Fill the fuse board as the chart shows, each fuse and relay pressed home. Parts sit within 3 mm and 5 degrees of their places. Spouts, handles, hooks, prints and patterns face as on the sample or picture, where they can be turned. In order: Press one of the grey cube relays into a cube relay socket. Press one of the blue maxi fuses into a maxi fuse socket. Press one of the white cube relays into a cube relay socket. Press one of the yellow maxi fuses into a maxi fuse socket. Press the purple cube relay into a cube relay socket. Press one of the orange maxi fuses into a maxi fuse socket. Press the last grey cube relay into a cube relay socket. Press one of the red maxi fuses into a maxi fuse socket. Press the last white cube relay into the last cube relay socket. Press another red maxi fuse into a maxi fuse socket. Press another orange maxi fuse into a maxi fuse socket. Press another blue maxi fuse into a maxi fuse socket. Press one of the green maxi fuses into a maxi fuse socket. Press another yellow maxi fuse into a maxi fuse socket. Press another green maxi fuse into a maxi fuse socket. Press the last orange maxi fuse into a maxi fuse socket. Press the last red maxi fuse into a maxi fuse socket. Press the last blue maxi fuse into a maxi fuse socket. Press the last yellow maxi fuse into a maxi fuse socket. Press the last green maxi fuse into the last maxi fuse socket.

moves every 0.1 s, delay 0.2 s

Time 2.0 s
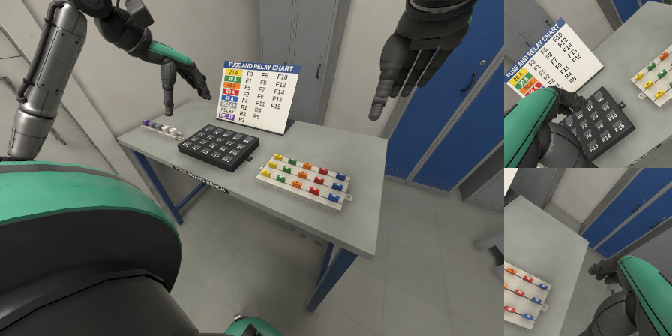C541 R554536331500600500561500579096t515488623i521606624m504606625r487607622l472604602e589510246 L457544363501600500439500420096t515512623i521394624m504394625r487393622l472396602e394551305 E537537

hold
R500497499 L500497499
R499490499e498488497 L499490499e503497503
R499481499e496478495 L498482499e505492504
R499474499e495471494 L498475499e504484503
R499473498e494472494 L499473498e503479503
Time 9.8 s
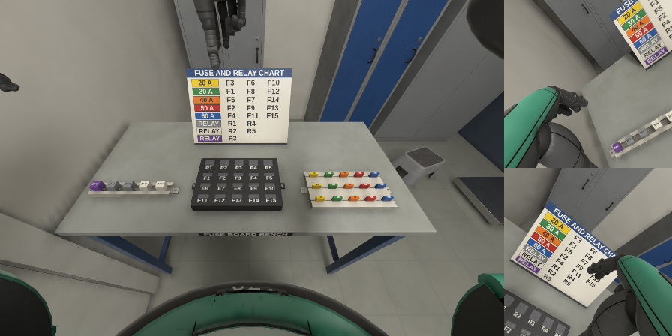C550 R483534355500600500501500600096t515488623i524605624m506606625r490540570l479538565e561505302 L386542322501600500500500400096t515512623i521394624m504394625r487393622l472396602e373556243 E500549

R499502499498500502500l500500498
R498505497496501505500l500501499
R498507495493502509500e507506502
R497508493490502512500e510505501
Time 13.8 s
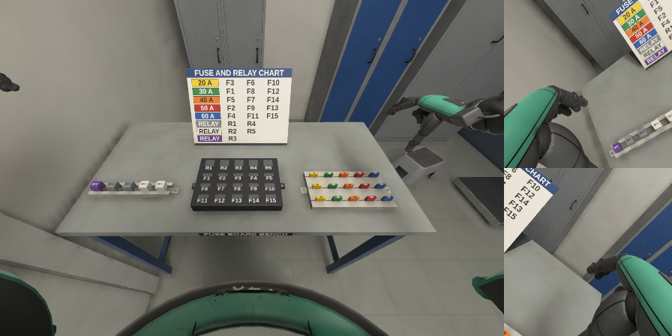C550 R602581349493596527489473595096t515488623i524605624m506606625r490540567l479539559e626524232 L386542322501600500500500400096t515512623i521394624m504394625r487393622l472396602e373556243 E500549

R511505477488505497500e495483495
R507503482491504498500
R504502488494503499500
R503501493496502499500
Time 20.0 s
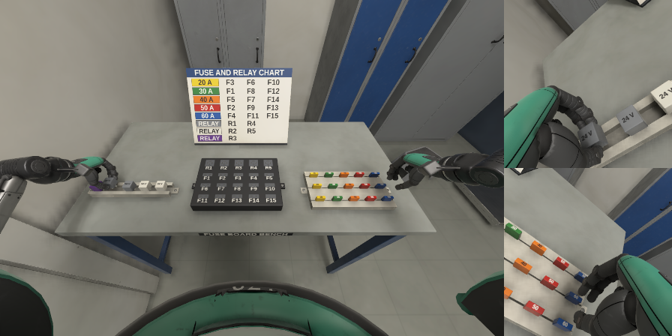C550 R610615331500600500500500600019t515530624i524564626m506563625r490540566l479539559e626525235 L379625342500600501500501400023t515473624i524435625m506435625r490460563l479461557e389585235 E500549

R500500500 L544488514l500500498
L550498516
L552501517r500499497l500500498
L552501517500500500500
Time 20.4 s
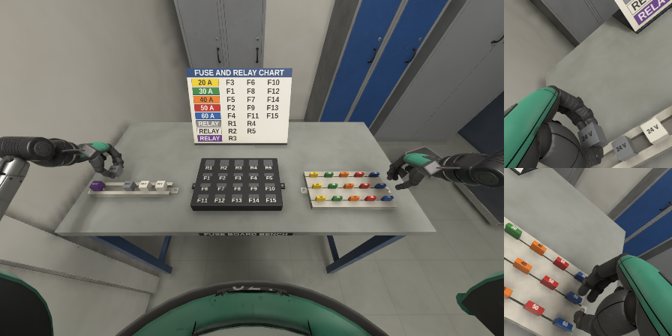C550 R610615331500600500500500600019t515530624i524564626m506563625r490540566l479539559e626525235 L392614346500600501500501400023t515474624i523436625m506435625r490460560l479460554e389585239 E500549

L552501517
L552501517r499499499l500499499
L552501517
L552501517
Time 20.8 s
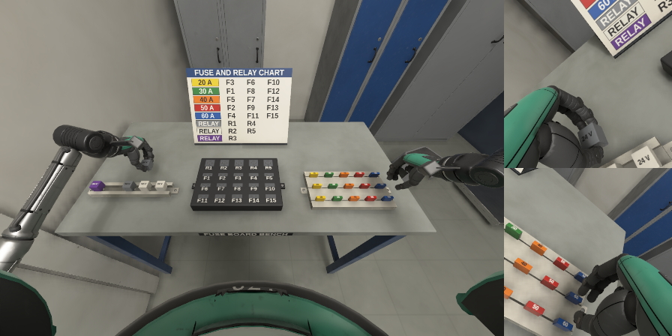C550 R610615331500600500500500600019t515530624i524564626m506563625r490540566l479539559e626525235 L415614353500600501499501400023t515474624i523436625m506435625r490459557l479460552e394589249 E500549

L551500517500500500500r500498499l500499499
L552500517
L552501517
L547505515
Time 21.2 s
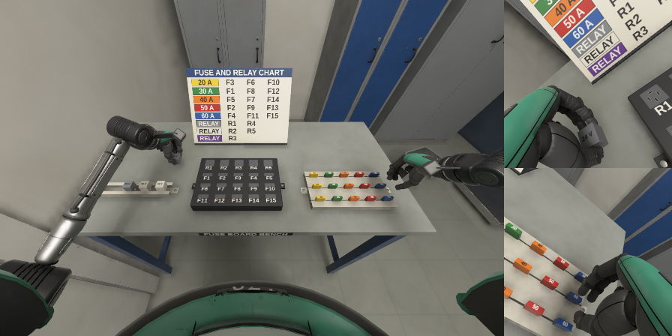C550 R610615331500600500500500600019t515530624i524564626m506563625r490540566l479539559e626525235 L438614360500600501499501400023t515474624i523436625m506435625r490458556l478458551e405593261 E500549

L534513511
L521517506
L509515502
L501511500
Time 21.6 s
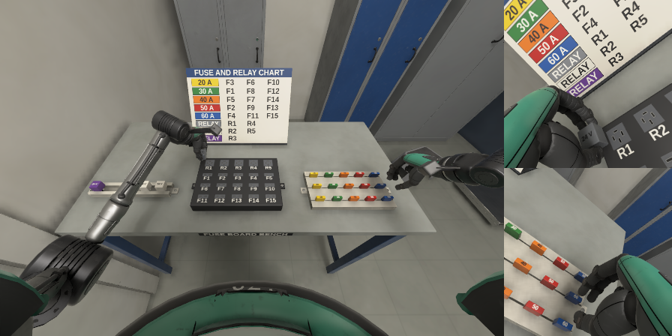C550 R610615331500600500500500600019t515530624i524564626m506563625r490540566l479539559e626525235 L458617366500600501499501400023t515474624i523436625m506435625r490457556l478458551e417595270 E500549

hold
hold
hold
hold
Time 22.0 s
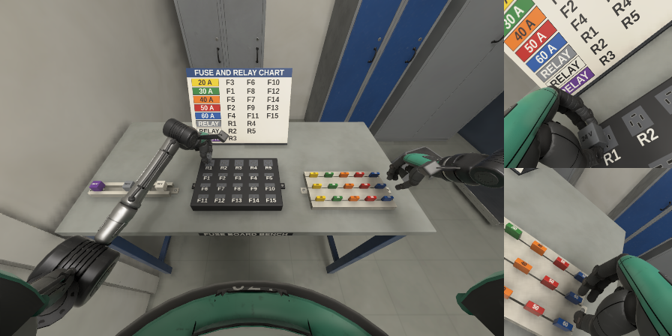C550 R610615331500600500500500600019t515530624i524564626m506563625r490540566l479539559e626525235 L460622367500600501499501400023t515474624i523436625m506435625r490457556l478458551e419596270 E500549

L501498500
L502496499500500499500
L504496499t500486497i500506499
L504498499
hold
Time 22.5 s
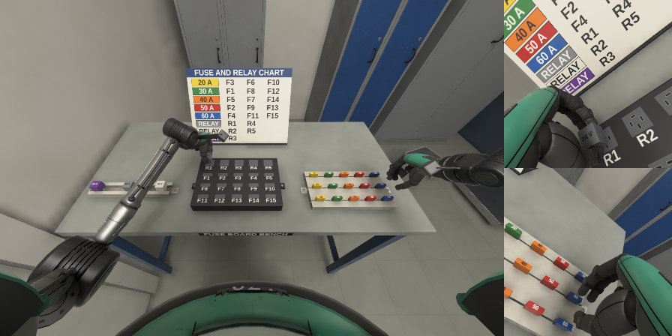C550 R610615331500600500500500600019t515530624i524564626m506563625r490540566l479539559e626525235 L460621367501600501499501400023t515474624i523436625m506435625r490457556l478458551e419596270 E500549

hold
hold
L500501499500499499500
L500503499501498498500
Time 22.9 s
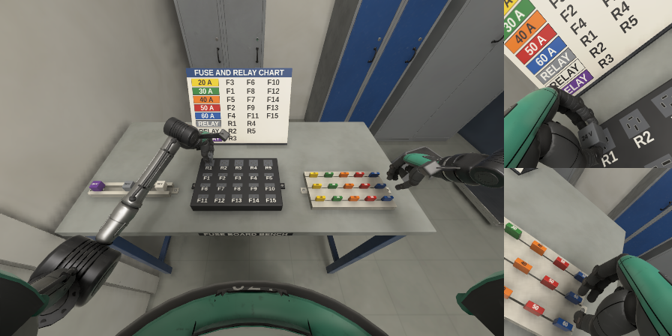C550 R610615331500600500500500600019t515530624i524564626m506563625r490540566l479539559e626525235 L461620367501600501499501400023t515474625i524436626m506435626r490457556l478458551e419596270 E500549

L499504500
L499504501
L499505501
L500507500
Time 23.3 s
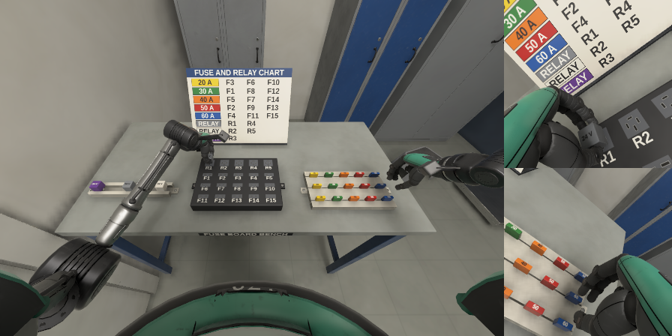C550 R610615331500600500500500600019t515530624i524564626m506563625r490540566l479539559e626525235 L461622367503600502501502400023t515474625i524436626m506435626r490457556l478458551e419596269 E500549

L500505499
hold
L500504500
hold
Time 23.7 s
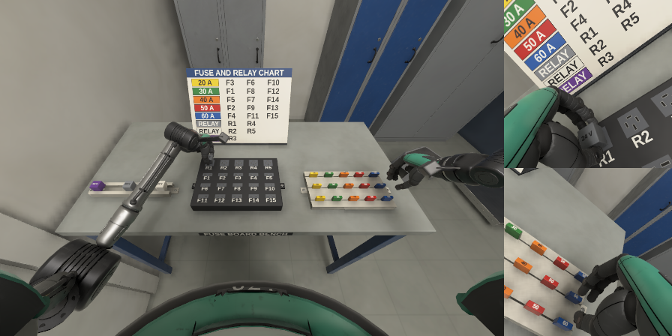C550 R610615331500600500500500600019t515530624i524564626m506563625r490540566l479539559e626525236 L461623367503600503501503400023t515474625i524436626m506435625r490457556l478458551e419597269 E500549

Lt502482495i498508497m500508497
L499508499t504470489i497515495m500514494r500501501l501501501
L499513499t505460482i497520492m499519491r500500501
L499517499t505460481
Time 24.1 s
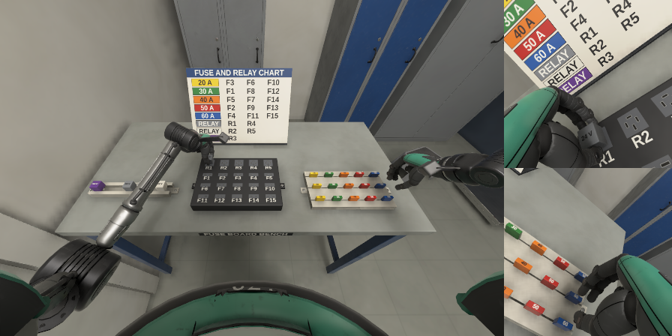C550 R610615331500600500500500600019t515530624i524564626m506563625r490540566l479539559e626525235 L461623367503600503501503400023t515474625i524436625m506436625r490457556l478458551e419597269 E500549

L499519499r500499499
L499519499t505461482i497520492l500499499
hold
L499509499
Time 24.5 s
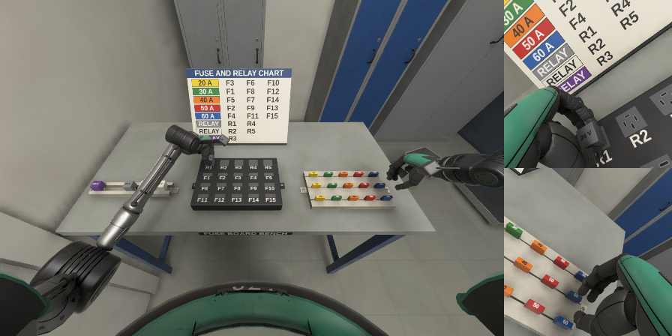C550 R610615332500600500500500600019t515530624i524564626m506563625r490540566l479539559e626525236 L461625368503600504501504400021t515472624i524436625m505436624r490457557l479459552e419597269 E500549

L499503500
L499500500
L500497500
L500496500
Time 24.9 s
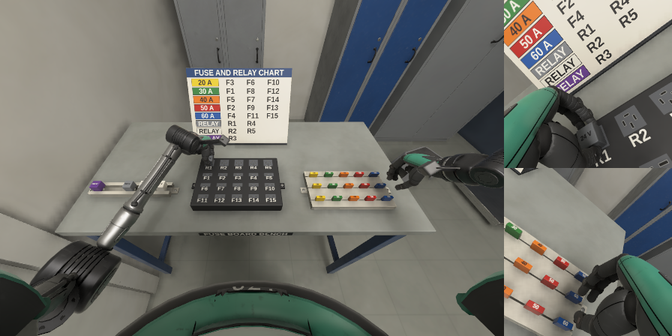C550 R610615331500600500500500600019t515530624i524564626m506563625r490540566l479539559e626525235 L461625367503600502501502400021t514473624i523436625m505436625r490457556l478458551e419597268 E500549

hold
hold
R501505497 L500498500t502479493i499510497m501510496
R503511495 Lt500499500i500501500m500501500
R505518493500500499500 Lt500501500i500499500m500499500
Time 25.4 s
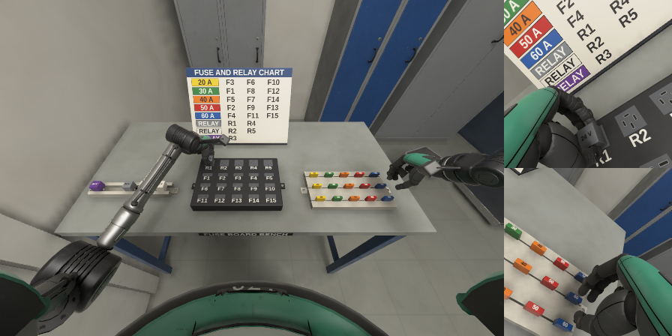C550 R610615331500600500500500600019t515530624i524564626m506563625r490540566l479539559e626525235 L462625367503600502501502400021t514473624i523436625m505436625r490457556l478458551e420597268 E500549

R506522491 L500496500t500501500i500498500m499498500
R505519492501500499500 L499491499t500501499m499498499
R503514494 L496485498t500501500i500497500m500497500
R501512497 L487482494t500507500i500492500m500492500r500502503l500502503
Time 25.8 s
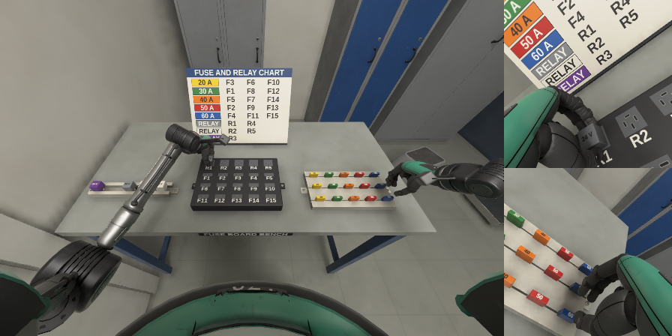C550 R612622329501600500500500600019t515530624i524564626m506563625r490540566l479539559e626527236 L462624367503600502501502400026t514476624i523435625m505434625r490457556l478458551e420597268 E500549

R500512499 L476483488t501506500m501493500r500501503l500501503
R500511500 L465489483t501504500m501495500r500502507l501502506
R500510500t500503500i500496500m500497500 L458496480t501500500i501498500r500500504l500500504
R500508500t500505500i500494500m500495500 L455499478m501500500r500501502l500500503
